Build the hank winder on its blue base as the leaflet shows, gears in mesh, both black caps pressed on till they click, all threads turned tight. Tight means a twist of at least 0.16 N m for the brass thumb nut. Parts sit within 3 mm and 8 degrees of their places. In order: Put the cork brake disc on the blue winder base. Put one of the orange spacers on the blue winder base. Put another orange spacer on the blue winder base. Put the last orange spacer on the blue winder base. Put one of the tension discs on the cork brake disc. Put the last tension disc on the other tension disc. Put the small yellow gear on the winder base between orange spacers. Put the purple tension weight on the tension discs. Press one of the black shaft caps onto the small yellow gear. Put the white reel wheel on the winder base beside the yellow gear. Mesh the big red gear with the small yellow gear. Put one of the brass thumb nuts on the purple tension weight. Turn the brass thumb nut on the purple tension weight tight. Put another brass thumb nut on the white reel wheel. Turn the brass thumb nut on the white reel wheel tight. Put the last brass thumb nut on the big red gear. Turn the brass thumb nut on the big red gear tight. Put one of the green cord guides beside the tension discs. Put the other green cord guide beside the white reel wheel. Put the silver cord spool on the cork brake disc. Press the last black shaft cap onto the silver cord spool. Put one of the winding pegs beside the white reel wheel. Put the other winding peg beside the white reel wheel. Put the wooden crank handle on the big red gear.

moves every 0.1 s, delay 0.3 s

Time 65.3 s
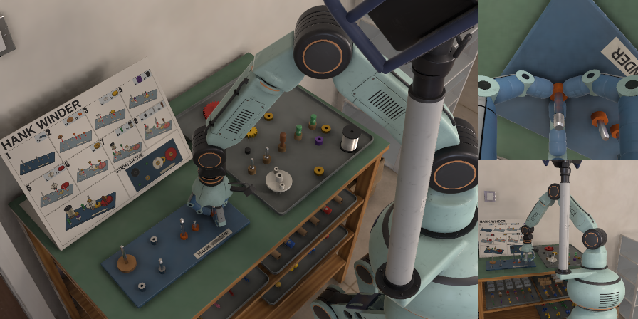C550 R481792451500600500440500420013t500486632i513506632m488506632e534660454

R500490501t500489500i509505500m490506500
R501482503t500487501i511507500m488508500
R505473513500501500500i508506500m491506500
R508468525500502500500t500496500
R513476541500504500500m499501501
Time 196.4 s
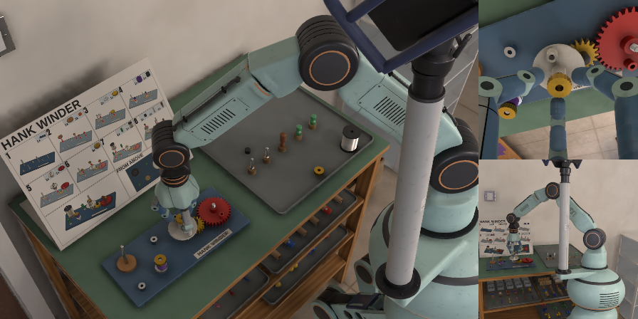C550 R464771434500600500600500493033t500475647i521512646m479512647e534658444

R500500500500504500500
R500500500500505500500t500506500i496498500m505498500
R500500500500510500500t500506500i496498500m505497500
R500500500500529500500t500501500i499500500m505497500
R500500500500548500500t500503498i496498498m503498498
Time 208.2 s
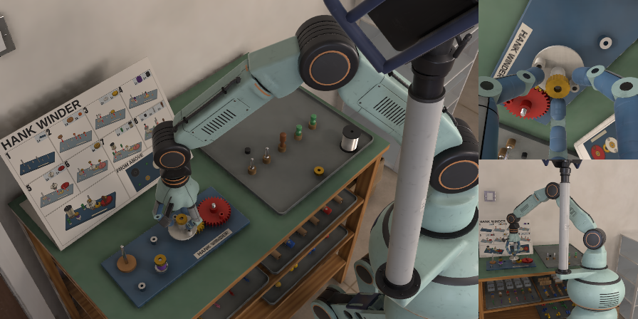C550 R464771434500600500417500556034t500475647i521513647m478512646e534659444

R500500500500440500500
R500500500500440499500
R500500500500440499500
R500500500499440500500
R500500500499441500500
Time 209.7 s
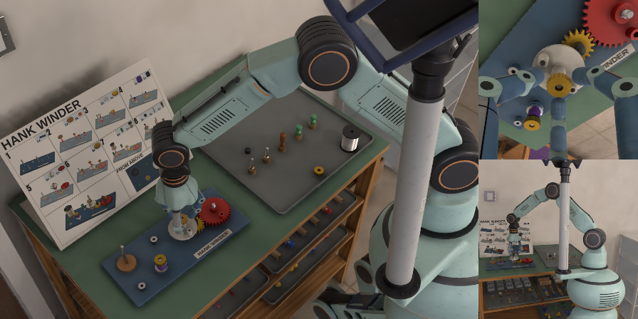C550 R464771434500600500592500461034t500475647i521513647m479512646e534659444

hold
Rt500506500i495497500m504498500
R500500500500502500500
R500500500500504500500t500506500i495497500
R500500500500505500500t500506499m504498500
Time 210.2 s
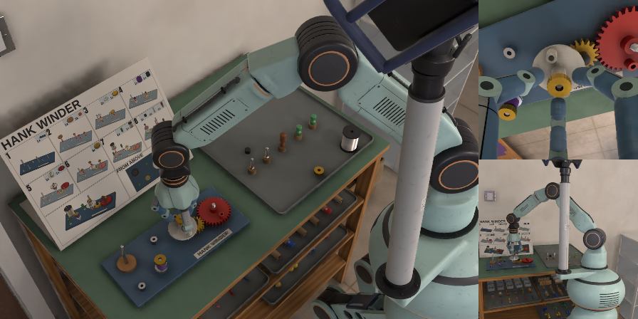C550 R464771434500600500600500492034t500475647i521513647m479512646e534659444

R500500500500509500500t500501499i499499499m504498500
R500500500500528500500m504498500
R500501500500548500500t500504499i494497498m502498499
R500501500501557500500t500509497i488495495m506495496
R500500500501559500500t500513495i483492492m511492493
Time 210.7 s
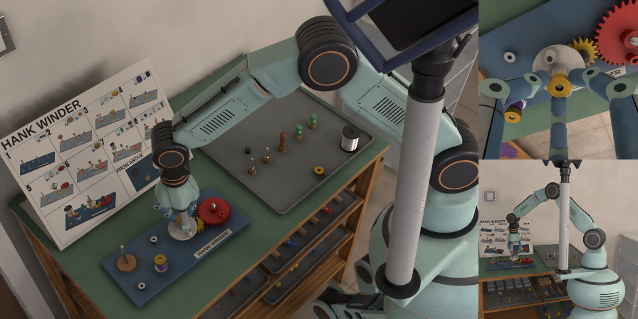C550 R464771434500600500597500478024t500481647i518510647m484510647e534659444

R500500499500560500500m512491493
R500500499500560500500
R500500499501559500500m511493494
R500500499501559500500m512493494
R500500499500560500500
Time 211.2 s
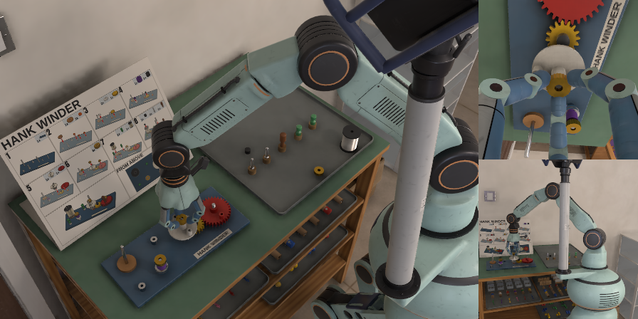C550 R464771434500600500528500404021t500482647i517509647m484509646e534659444

R500500499500560501500
R500500499500559501500
R499500499500558500500i487492493
R499500499500559500500
R499500499500560500500
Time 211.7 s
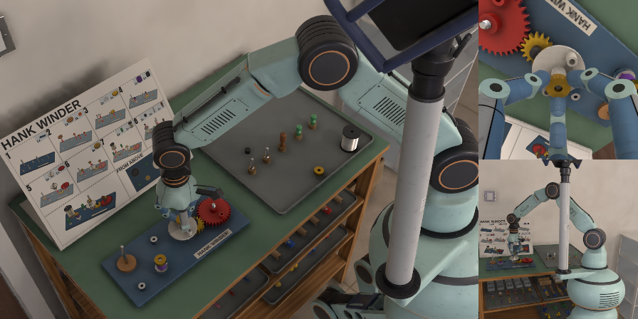C550 R464771434500600500427500432021t500482647i516509646m484509646e534659444

R499500499500560500500
R499500499500560500500
R499500499501559500500
R499500499501559500500
R499500500500559501500
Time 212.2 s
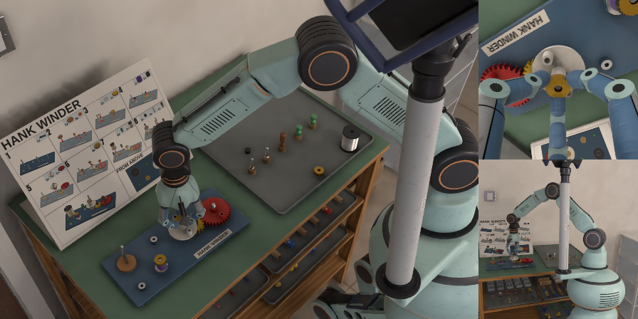C550 R464772434500600500406500535021t500482647i516509646m484509646e534659444

R499500500500560501500
R499500500501560500500i488491494m513492493
R499500500501559500500
R500500500500559501500
R500500500500559501500
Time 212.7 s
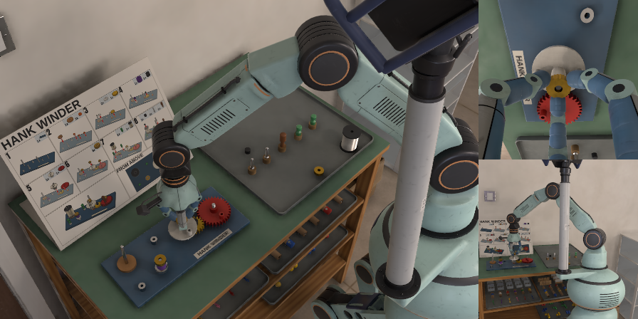C550 R464772434500600500490500599021t500482647i516510646m483509646e534659444

R500500500501559500500
R499500500501555499500
R500500500500534500500
R500500500500513500500
Rt500510495i489492494m511493494
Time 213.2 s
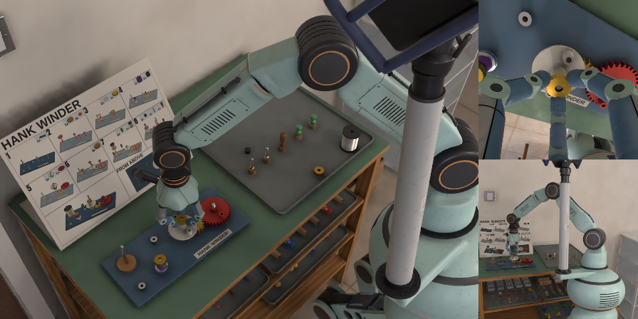C550 R464772434500600500584500555021t500482647i516509647m484509646e534659444

R500500500500500500500t500509496i491494495m509494495
hold
Rt500507498i493495497m506495497
R500500500500498500500t500502499i497498499m502498499
R500500500500493500500t500499500i501500500m499501500
R500500500500474500500t500497500i503501500m497502500
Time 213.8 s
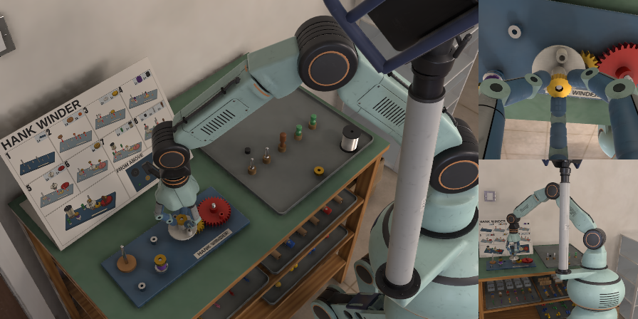C550 R464772434500600500593500536021t500482647i517509647m484510646e534659444

R500500500500455500500t500495500i504502500m496503500
R500500500500445500500t500494499i504503499m495503500
R500500500499444500500t500496499i502502499m498501500
R500500500499443500500
R500500500500443500500
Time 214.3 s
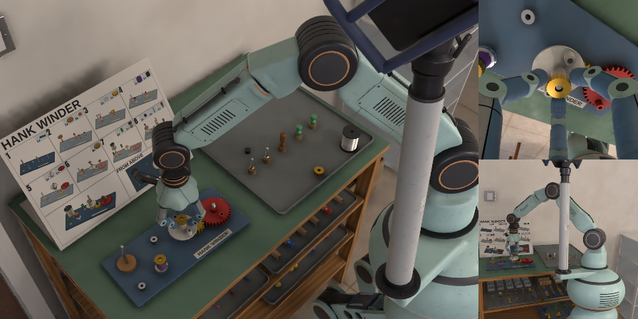C550 R464772434500600500567500574029t500478647i520511647m480512646e534659444

R500500500500443500500
R500500500500443499500
R500500500500444499500
R500500500499444500500
R500500500499444500500
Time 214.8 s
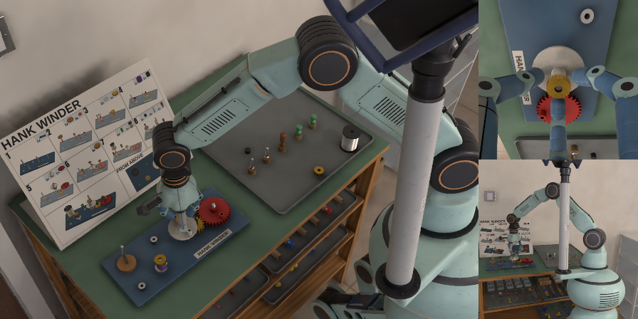C550 R464771434500600500467500595034t500475646i521513646m479512646e534659444

R500500500500444500500
R500500500500444500500
R500500500500443500500
R500500500499444500500
R500500500499444499500
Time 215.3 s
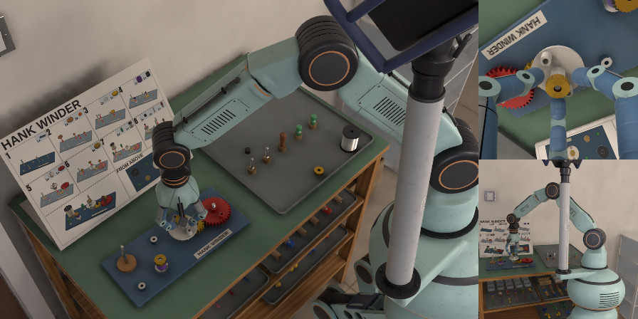C550 R464772434500600500402500519034t500475646i521513646m479512646e534659444

R500500500500444499500
R500500500500444500500
R500500500500443500500
R500500500500443500500
R500500500500444500500
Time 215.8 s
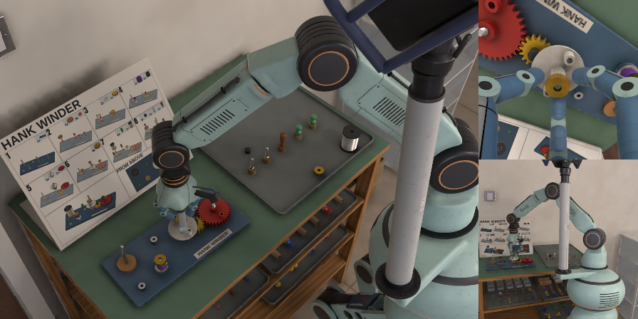C550 R464772434500600500435500424034t500475646i521513646m479512646e534659444

R500500500499447500500
R500500500499468500500
R500500500500488500500
hold
hold
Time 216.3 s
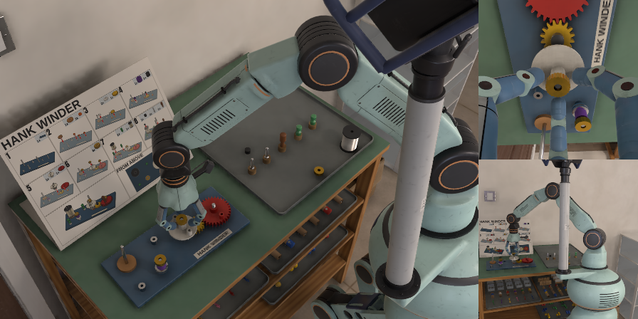C550 R464771434500600500528500404034t500475646i521513646m479512646e534659444

R500500500500502500500t500504500i497498500m504498500
R500500500500504500500
R500500500500505500500i497498500m504498500
R500500500500509500500t500504500i497498500m504497500
R500500500500527500500i497498500m504497500
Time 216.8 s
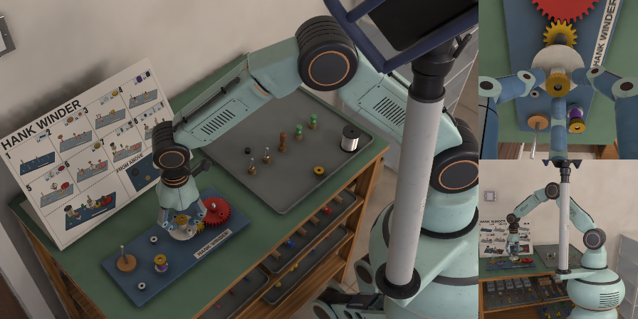C550 R464771434500600500531500405030t500477646i520512646m480512646e534659444

R500501500500546500500t500499500i496498500m502499500
R500501500501554500500t500504498i494497498m506496497
R500500500501556500500t500515493i483490490m518489489
R500500500500556500500t500524487i473485480m528482479
R500500500500556500500t500526486i470484478m530481477
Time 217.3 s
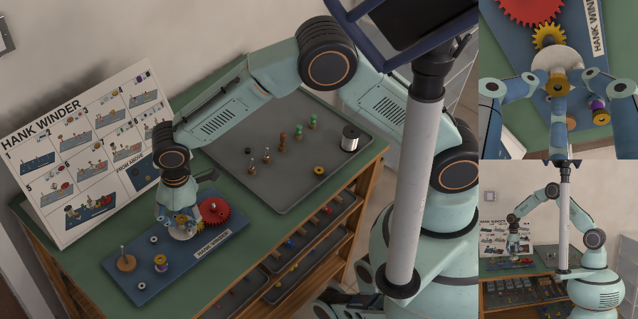C550 R464772434500600500481500402024t500479647i517510647m484510647e534659444

R500499500500556500500t500525486i471485479
R500499500500554500500
R500499500500545500500m529481477
R500499499501535500500
R500499499501530500500
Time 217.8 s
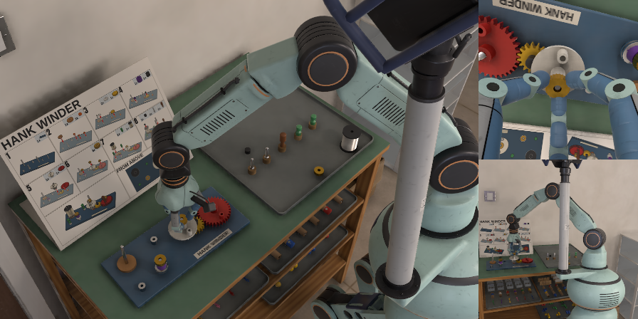C550 R464772434500600500406500466019t500482646i515509645m485509646e534659444

R500499499500529500500t500522488i475486483m527483480
R500499500500530501500t500524487i473484480m530481477
R500499500500529501500
R500499499500529500500t500522488i475486483m527482480
R500499499500530500500t500518491i478489487m522484485
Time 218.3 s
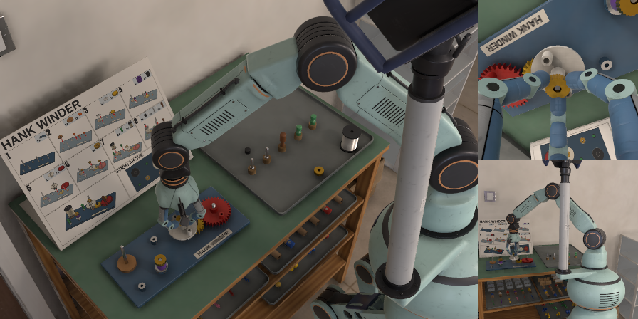C550 R464772434500600500403500524019t500482646i515509645m485509646e534659444

R500499499500530500500t500520489i475488484m524481481
R500499499500528500500t500523487i471489481m526478478
R500499500500521500500t500520489i474492484m522477481
R501499500500514500500t500522488i471492482m524473478
R501499499500511500500t500524486i470491480m524471476
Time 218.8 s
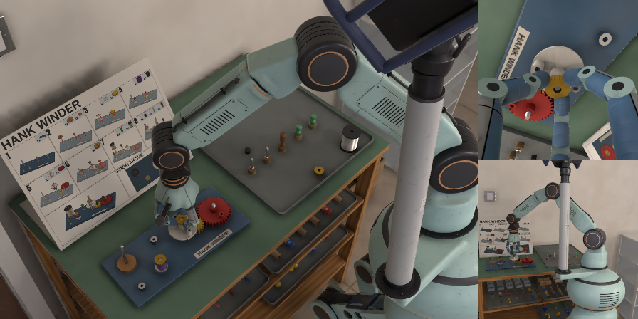C550 R464772434500600500434500575020t500482645i516505645m488513646e534659444

R500499499500510500500i469492480m523470476
R500499499500510500500
R501499499500510500500i469493481m522469477
R501499499500510500500
R500500500500498500500i470494481m521468476
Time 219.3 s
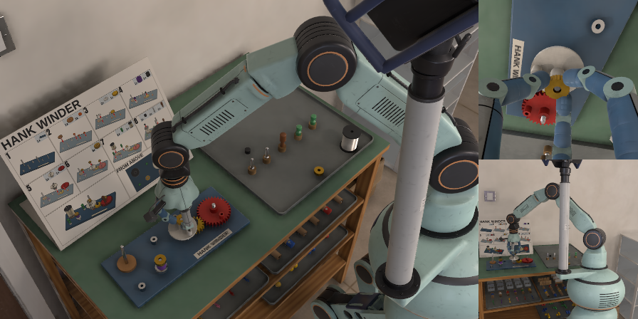C550 R463772434500600500454500589019t500482645i516505645m489514645e534659444

hold
Ri471494482m521467476
hold
hold
R501499499t500518491i481492489m520477483
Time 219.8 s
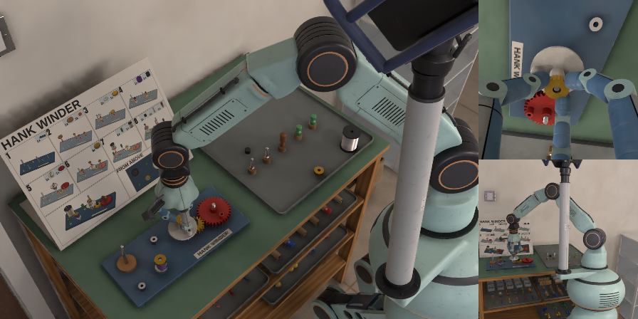C550 R463772434500600500457500590019t500481645i513509645m488513646e534659444

Rt500505498i494498498m505493497
R501498499t500499500i501500500m499501500
R501496499t500497500i503501500m497501500
R501490500t500495500i504502500m494502500
R503483502500499500500t500493500i507503500m491501500
R513480507500494500500t500496501m491499500
R524482515500489500500t500498501i505502501m494498501
R538489524500483500500m498498500
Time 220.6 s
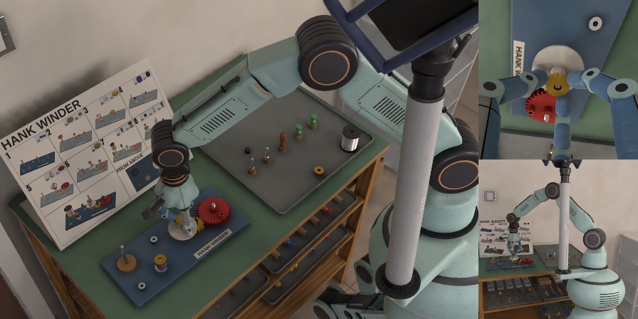C550 R464770434500600500458500591026t500478646i517510645m485515646e535658444

R549496530500477499500
R555499532500475499500
R557500533500474499500
R557500534500474499500
R557500535500474499500
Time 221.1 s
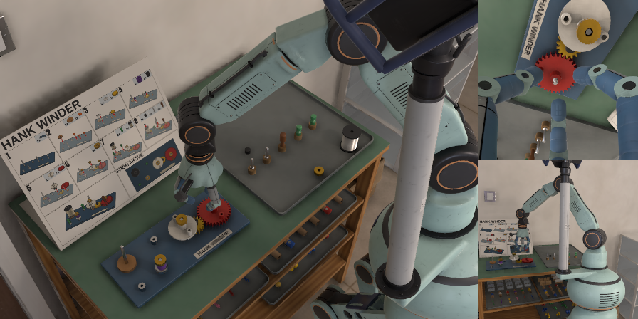C550 R476763442500600500440500580038t500474647i523513646m477514647e548647450

R556500534500474499500
R557500534500474499500
R556501533500474500500
R557505534500474500500
R556515534501474499500
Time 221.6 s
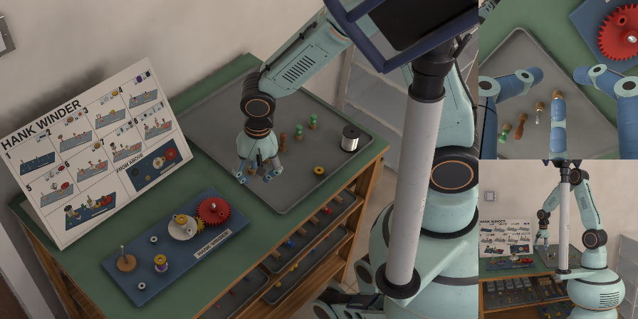C550 R507763461500600500410500543037t500474647i523513646m477514646e568635456

R554527533501475499500
R545536527501479499500
R535540521501484499500
R519532512501491499500
R508521506501496499500
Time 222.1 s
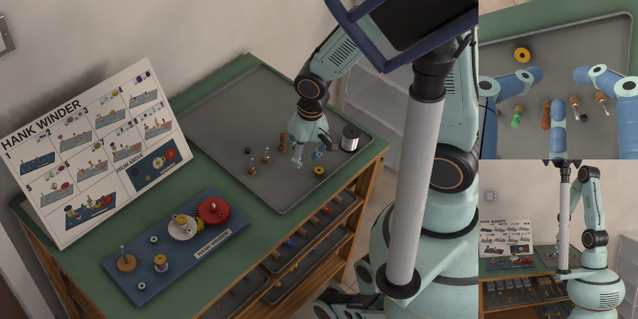C550 R539769481499600499400499491037t500474647i523513646m477514646e580632460

R502511502
hold
hold
hold
R500506500
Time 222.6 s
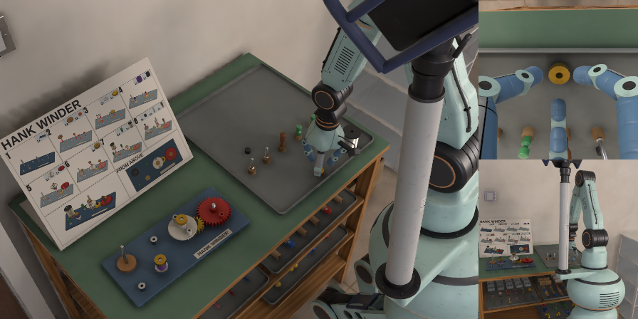C550 R549783487500600500403500475037t500474647i523513646m477514646e572638471

R499512500
R499514500
R500513500
R500507500
R500502500
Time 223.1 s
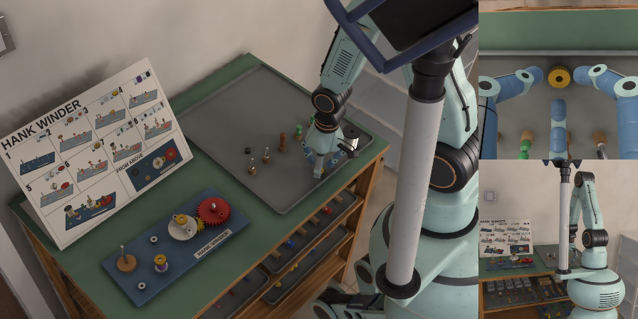C550 R549786487500600500403500476037t500474647i523513646m477514646e569640473

hold
hold
Rt500506500i496498500m504497500
hold
Rt500506500i496498500
Rt500506500i496498500m504498500
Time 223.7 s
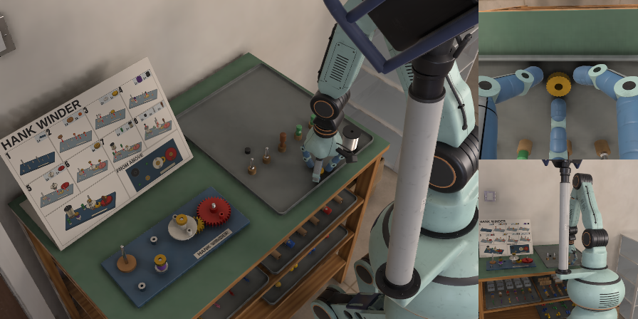C550 R549789487500600500403500475037t500474647i523513646m477514646e566642475

Rt500506500i496498500m504498500
Rt500501499i496498500m504498500
Rt500502499i499499500m500499500
Rt500506497i494496497m505497497
Rt500511496i489493494m510494495
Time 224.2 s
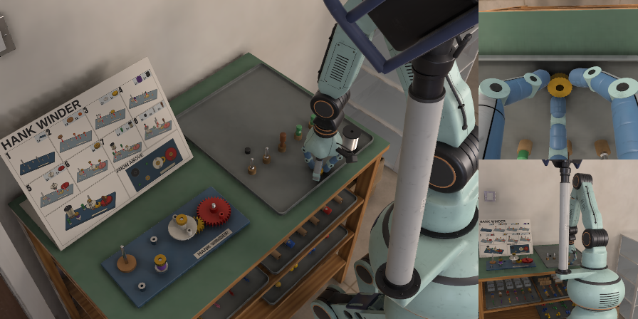C550 R549789487500600500403500475024t500482647i518511647m482510647e567642475

Rt500513495i486491492m514492493
R500495500
R499487500500499500500t500511495
R494475497500493500500
R486464492500485500500
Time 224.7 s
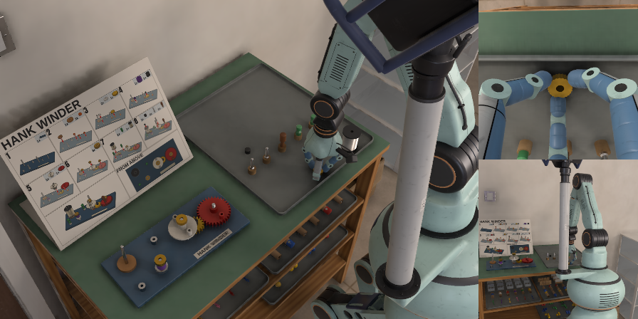C550 R549789487500600500403500475021t500484646i517510646m483510646e566642475

R476464487499473500500
R466476482499462500500
R458488479499455500500
R455495477499452500500
R455499477499451500500
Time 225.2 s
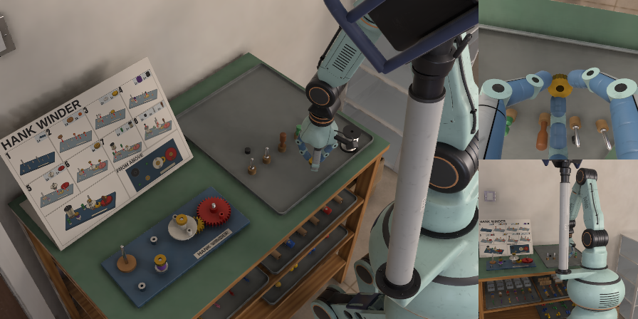C550 R543775484500600500411500454021t500484647i517510646m484510646e576634464

R455501477499451500500
R455501477499451501500
R456500477499451501500
R456500477499451501500
R455500477499451501500
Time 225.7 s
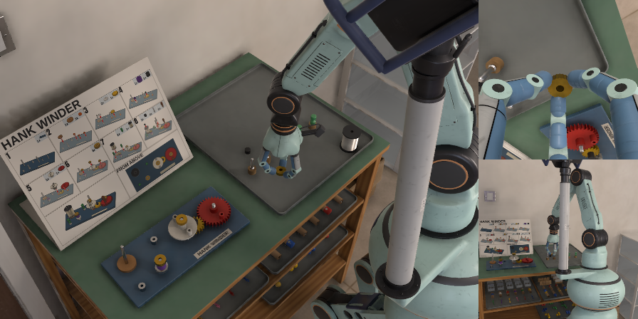C550 R520772471501600500480500402021t500484647i517510646m484510646e567637461

R455500477499451501500
R456500477500452501500
R461500479500456501500
R469500484499465500500
R479502490499477501500
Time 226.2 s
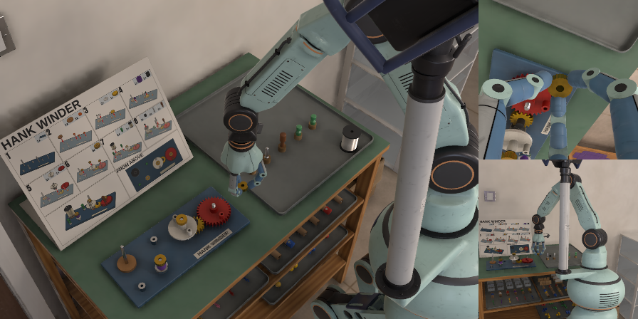C550 R496772458501600500565500424021t500484647i517510646m484510646e553644456

R490506495500489501500
R497507499
hold
R500500500499500501500
hold
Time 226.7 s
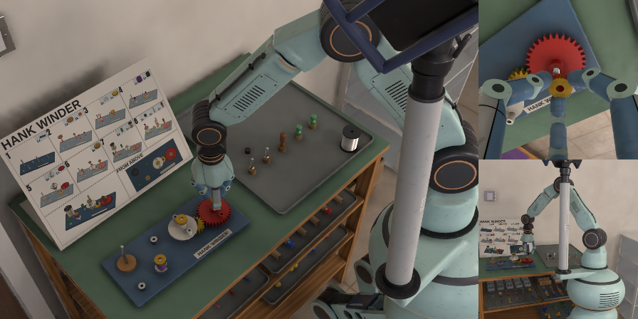C550 R482773450500600500595500470021t500484647i517510646m484510646e544650453

R501500500500500500500
hold
R500500500
R498501501
R497503501
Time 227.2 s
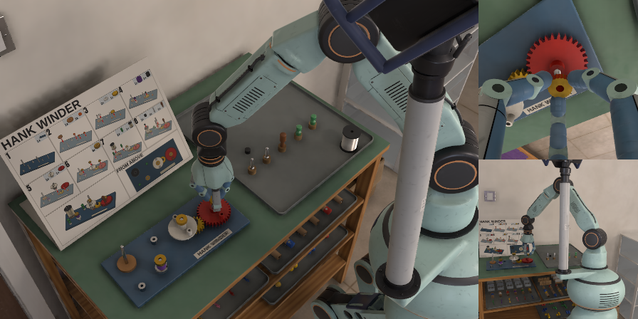C550 R482774450500600500596500471021t500484647i517510646m484510646e544650453

R498504501
R499504500
R500504500
R500504500i488491493m514493493
R500504500
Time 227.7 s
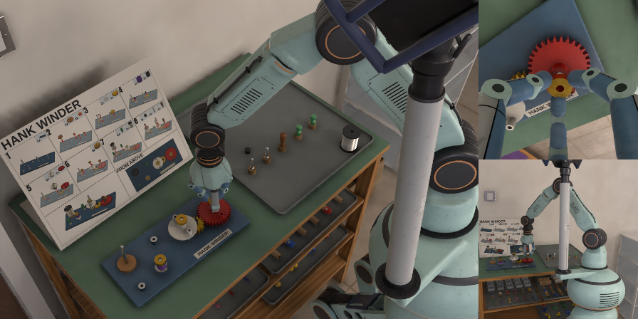C550 R481775451500600500596500471021t500484647i517510646m484510646e543651453

R500504500
R500504500
R500503500
R500502500
R500500500
